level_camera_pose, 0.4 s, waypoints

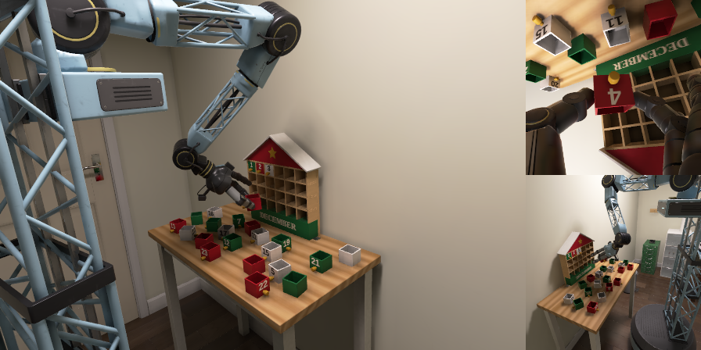R -82 371 1105, 65 70 29, -23 -18 96, 46, tips 0 -36 176, 30 102 173, 0 33 178, -30 96 176. Camera 562, -2 25 97, 100 7 0
R479593526565570529477482596046t500500500i500500500m500500500r500500500

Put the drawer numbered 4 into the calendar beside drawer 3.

R490579539542566562427483566031t500513497i500498501m500482495r500498501
